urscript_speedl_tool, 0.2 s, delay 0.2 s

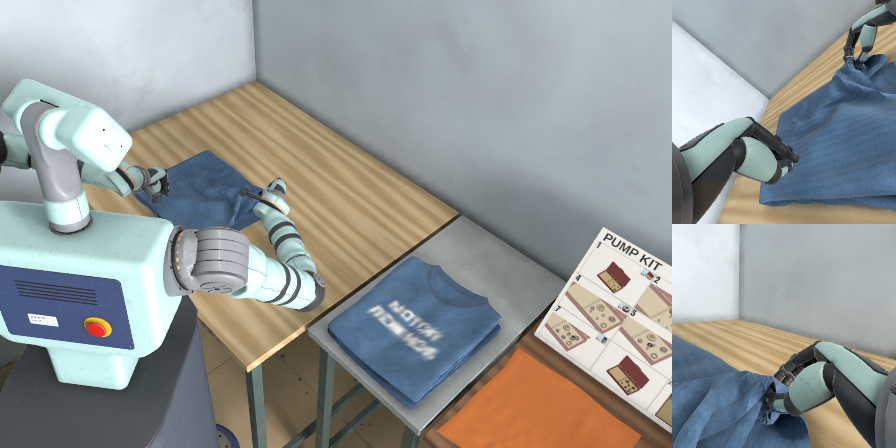R -142 1138 1299, -43 72 54, 57 -24 78, 18, tips 13 23 105, 18 53 106, 4 53 105. L -406 1077 1214, 5 98 20, -28 21 -94, 0, tips 11 -39 101, 20 -41 105, 2 -41 105. Base. Camera 1174, 3 69 72, 100 -5 0

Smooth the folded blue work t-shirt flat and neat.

speedl(in_tool([0.003, -0.016, 0.000, 0.00, 0.00, 0.00]), a=5) # right
rq_move(249) # right
set_thumb([-0.002, 0.014, 0.000]) # right
set_index([0.000, -0.028, 0.001]) # right
set_middle([0.000, -0.020, 0.000]) # right
speedl(in_tool([0.000, 0.000, 0.000, 0.00, 0.00, 0.00]), a=5) # left
rq_move(255) # left
set_thumb([0.000, 0.000, 0.000]) # left
set_index([0.000, 0.000, 0.000]) # left
set_middle([0.000, 0.000, 0.000]) # left
set_base([0.000, 0.000, 0.00])
